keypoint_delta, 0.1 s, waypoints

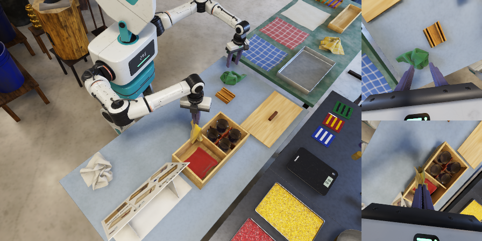R 109 958 614, 11 99 -3, 96 -12 -25, 3. L 361 1054 1108, 0 100 -1, -90 0 -44, 52. Base. Camera 1211, 3 84 54, 100 -4 0

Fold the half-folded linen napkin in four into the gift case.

R504503492509500495500500495 L500500500500501501500501500 B500500500
